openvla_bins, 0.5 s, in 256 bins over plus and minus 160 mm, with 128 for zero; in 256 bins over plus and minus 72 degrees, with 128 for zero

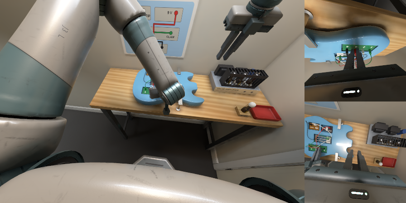R 306 -197 447, 2 40 92, 99 10 -7, 17. L 29 -69 612, -15 -15 98, -98 18 -12, 9. Base. Camera 534, 0 -58 -82

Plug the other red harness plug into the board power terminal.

128 128 128 128 128 128 35 130 132 115 128 128 128 47 128 128 128
